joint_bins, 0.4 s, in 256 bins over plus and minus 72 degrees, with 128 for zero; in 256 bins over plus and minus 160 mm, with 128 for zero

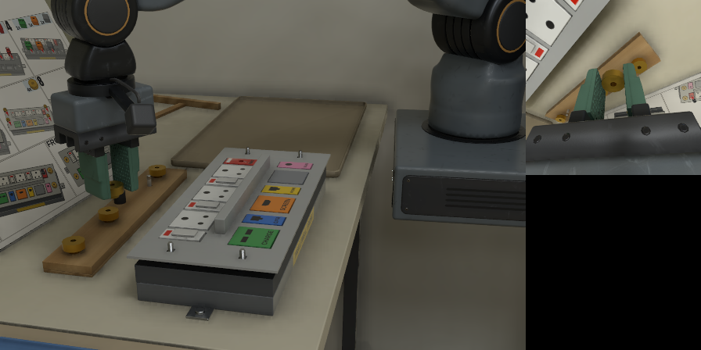R joints -44 54 56 0 70 -99, 489 421 101, -1 0 -100, 60 80 0, 25. Torso joints 475. Base. Camera 190 1116 381, 17 -92 -35, -98 -18 -1

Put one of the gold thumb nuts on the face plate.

120 126 132 128 126 56 0 128 128 128 128
